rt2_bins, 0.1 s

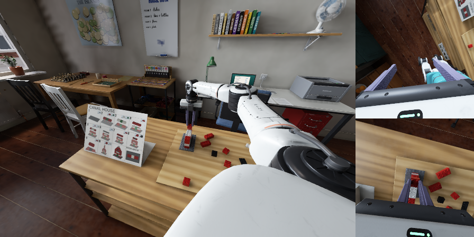R 487 -612 134, -1 0 -100, -88 -47 1, 25. L 359 257 494, 0 0 -100, 0 -100 0, 128. Base. Head -49 33. Camera 128 -68 597, 55 -64 -55, -76 -65 0

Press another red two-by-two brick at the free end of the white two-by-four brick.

0 128 128 127 128 128 128 255 128 128 128 128 128 128 0 128 128 128 128 128
